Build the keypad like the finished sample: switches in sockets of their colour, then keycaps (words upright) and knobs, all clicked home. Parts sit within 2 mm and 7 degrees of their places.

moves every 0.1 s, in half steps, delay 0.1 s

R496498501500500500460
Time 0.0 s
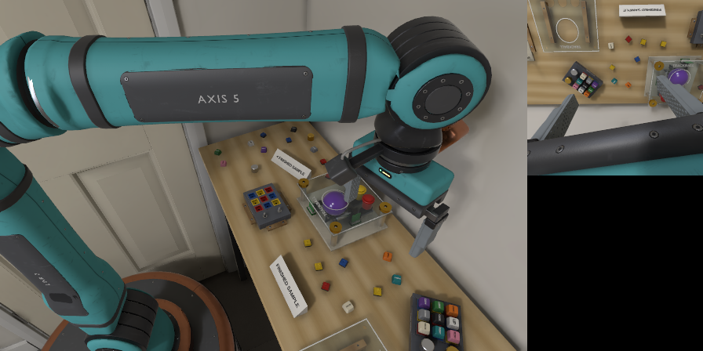C544 R534599323500600500442500581110

R489506510500500500460
R479518523500500500460
R459538549500500500460
R436558573500500500460
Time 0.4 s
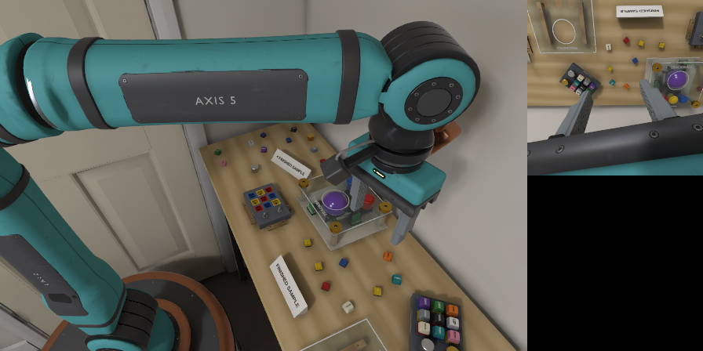C544 R532601326500600500442500581056

R419576591500500500464
R412584601
R413588603
R414586600
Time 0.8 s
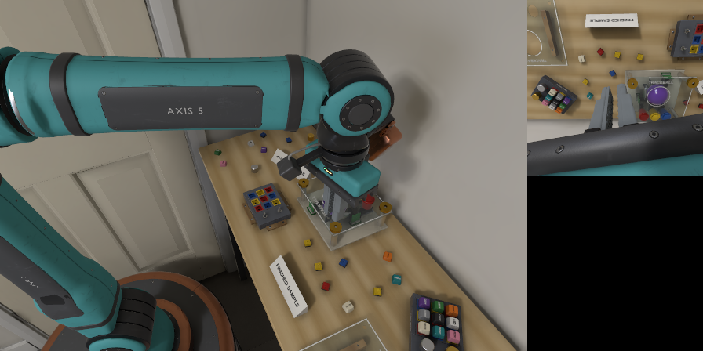C544 R518615341500600499442500581009

R426574586
R443556565
R466532540
R483514519502500500500
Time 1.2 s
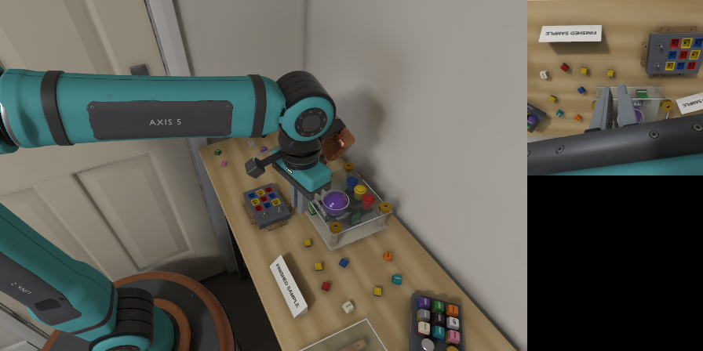C544 R506628356500600499442501581009

hold
hold
hold
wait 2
R498496500
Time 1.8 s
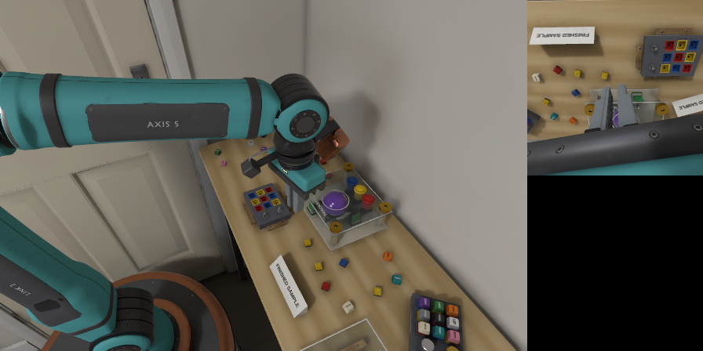C544 R505629357500600500442500581009

R496496499
hold
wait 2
R502496498
R518490485503494495500
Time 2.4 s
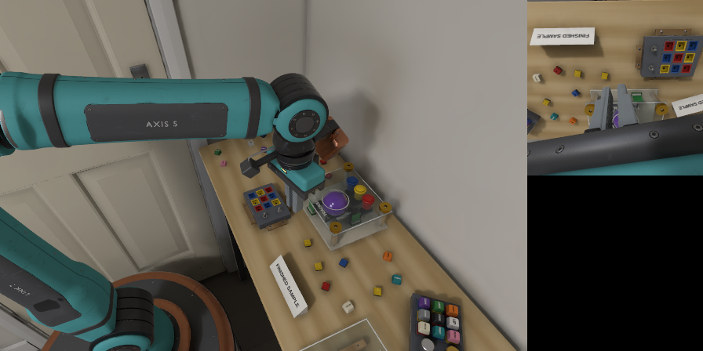C544 R504629357500600500442500581009

R540484470505488491500
R572488444512478484500
R594504429517468479500
R594546427521462479500
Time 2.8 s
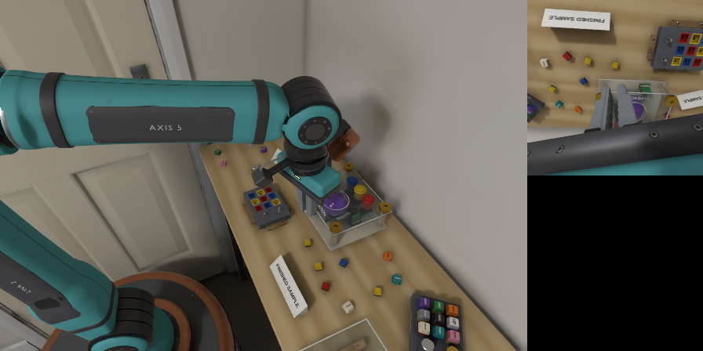C544 R513627351506600505435500576009

R579584437521462479500
R554596457517470481500
R534580472514478486500
R514546486
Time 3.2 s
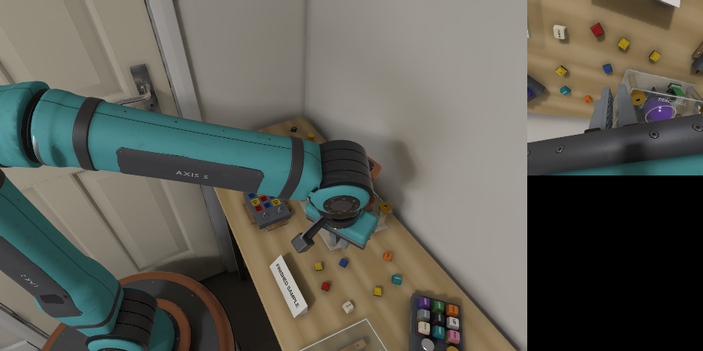C544 R527640341515597520420500560009

hold
hold
hold
hold
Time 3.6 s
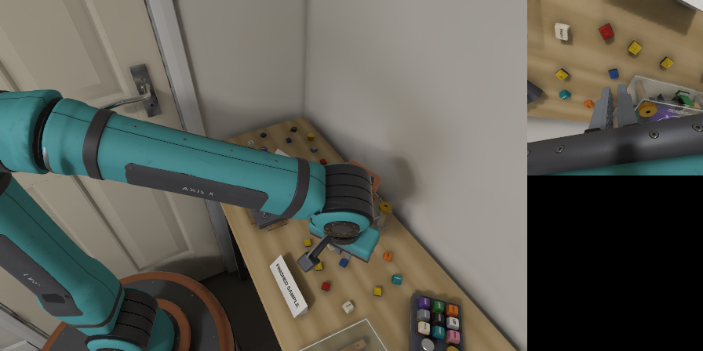C544 R528645340516596523418500557009

R498516502500498500500
R501534504
R503546506500498500500
R503544508500498500500
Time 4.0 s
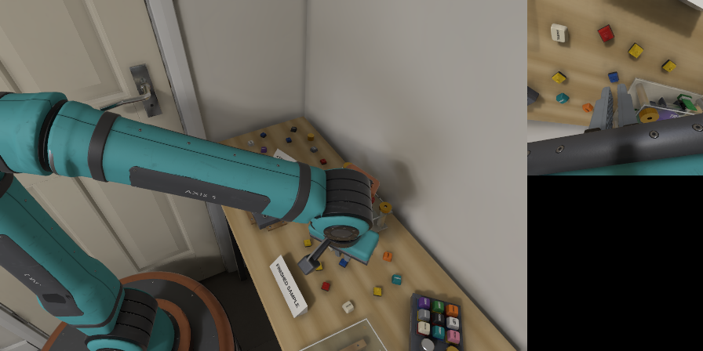C544 R529648340516596523418500557009

R501534506
R498522502500498500500
hold
hold
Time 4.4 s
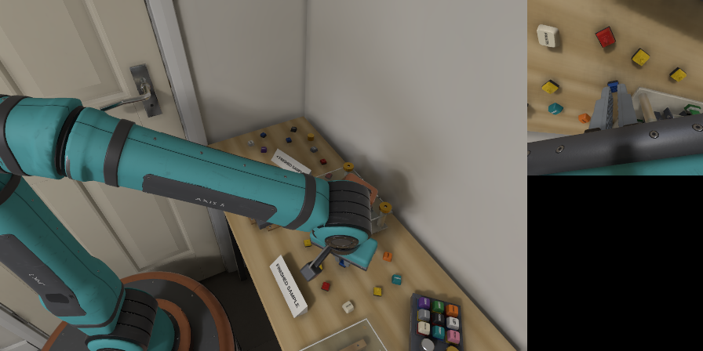C544 R529655341515596523417500556009

hold
R498498500500500500491
hold
hold
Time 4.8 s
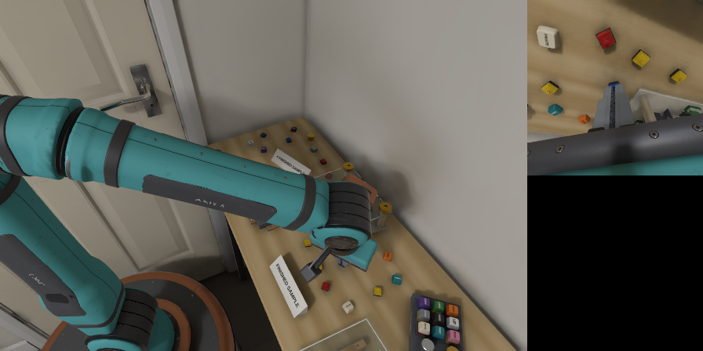C544 R529655341515596523417500556003

hold
R498496500
R498484500
R498468500
R498454500500498498500
R498444500500494498500
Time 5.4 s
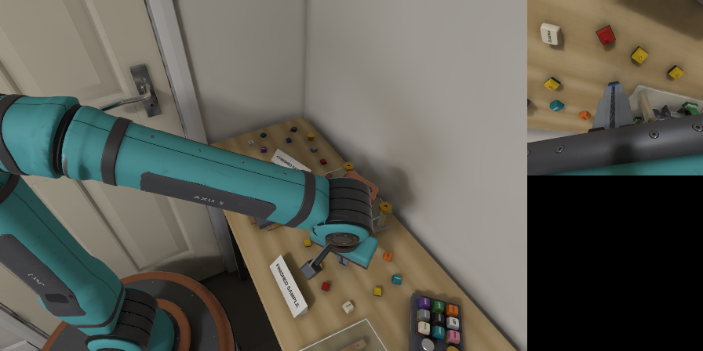C544 R529652341515596523417500555003

R496416503500482500500
R489388508500468500500
R468374529500454500500
R440386556500448500500
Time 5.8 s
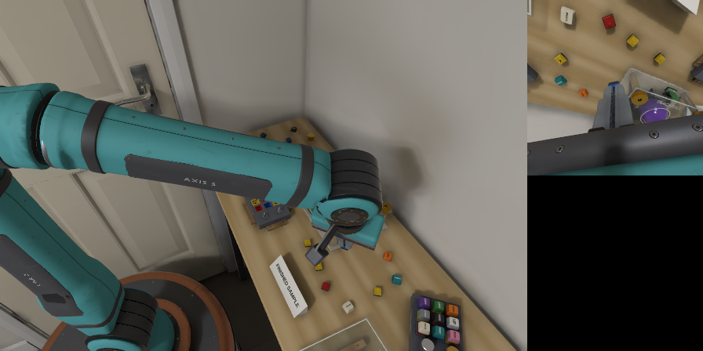C544 R528636342513596525410500544003

R414422584500446502500
R396458601500446502500
R386486611502446502500
R384500613502446502500
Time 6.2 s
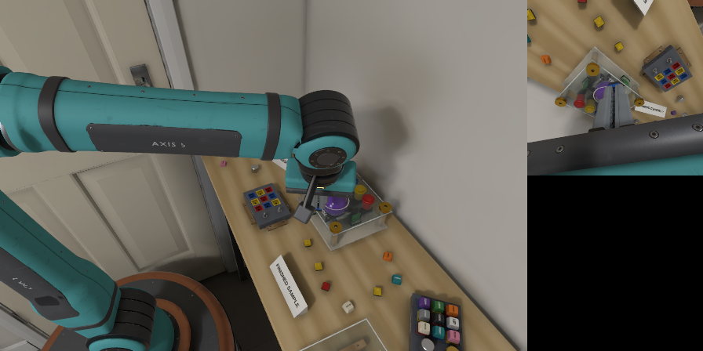C544 R513623356504596527401501512003

R385518609502446502500
R394542601502446502500
R417578578502448502500
R445602553502454502500
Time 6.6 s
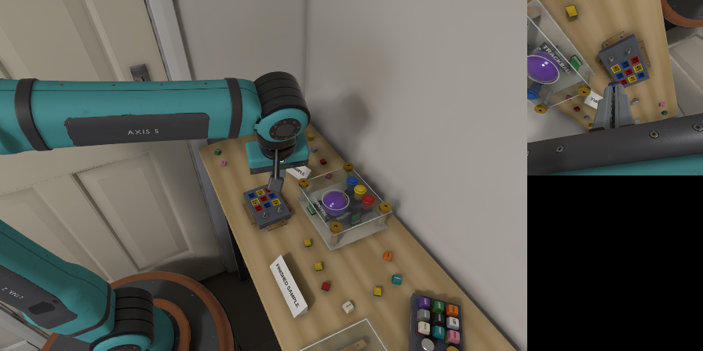C544 R494627375495596527402500479003

R472598527500468502500
R487574510500482500500
R494542501
R498526498
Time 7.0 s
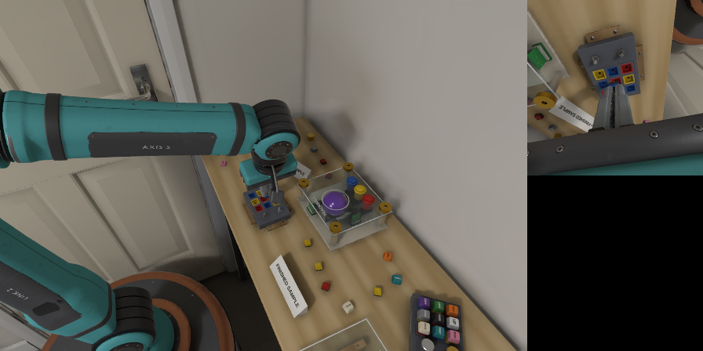C544 R488643380489596525408500461003

hold
hold
hold
R500512498
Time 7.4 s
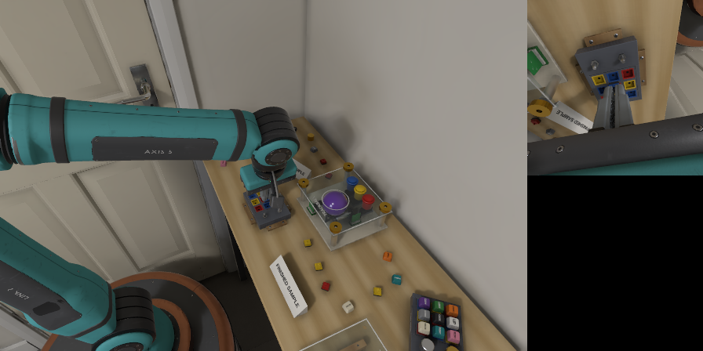C544 R488646380489596525408500461003

R500522498
R500528498
R498522498
R498518498
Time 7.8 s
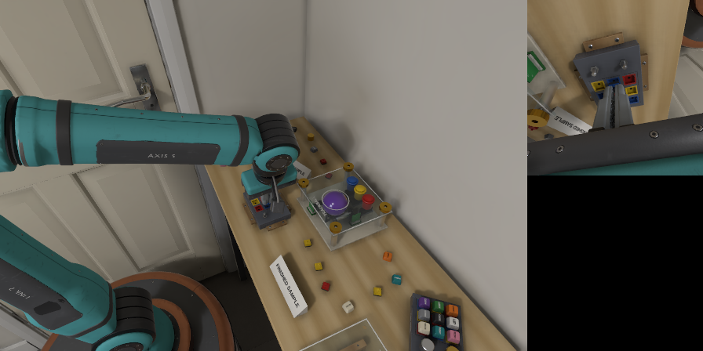C544 R489650380489596525408500461003

R498520500
R498522500
R498528500
R498514500
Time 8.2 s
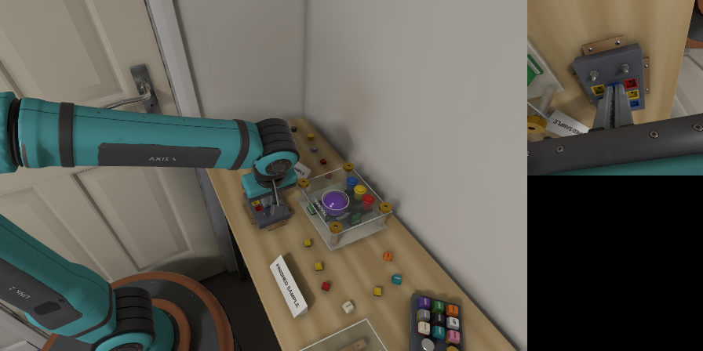C544 R489651380490596526408501461003

R498502500
R498498500
hold
hold
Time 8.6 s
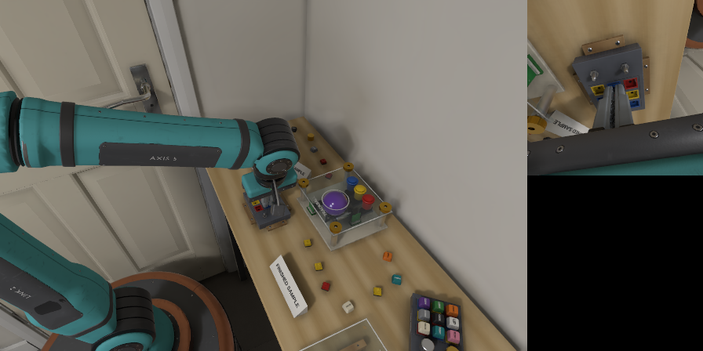C544 R489651380489596525408500461003

hold
R498498500500500500510
R498498500500500500506
hold
hold
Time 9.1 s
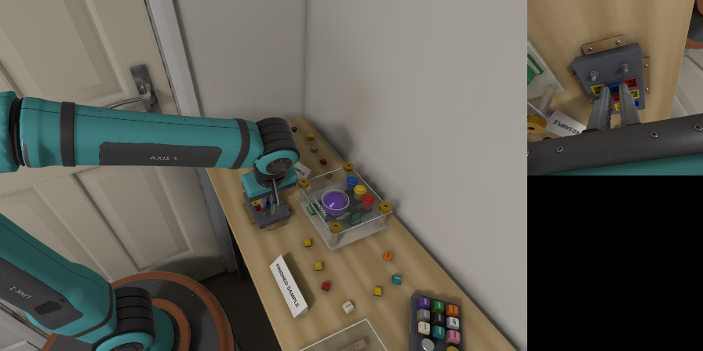C544 R489651380489596525408500461008

R500496498
R498478498
R501462496500502500500
R512460484500504500500
